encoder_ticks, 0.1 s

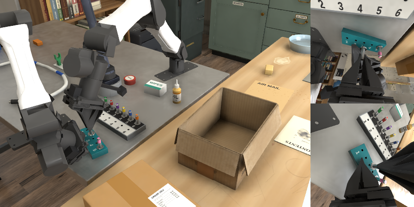R joints -12 10 135 61 50 -6, 206 -223 29, -20 69 -69, 33 71 62, 0. L joints 69 44 59 49 80 -18, 233 -205 67, 0 -50 -87, 100 0 1, 9. Camera 908 -496 599, -66 52 -55, 64 77 -3
1915,2166,3581,2737,2621,1978,0,2838,2545,2717,2607,2960,1841,9

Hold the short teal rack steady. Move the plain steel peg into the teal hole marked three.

1915,2166,3581,2737,2621,1978,0,2838,2545,2718,2606,2960,1841,0
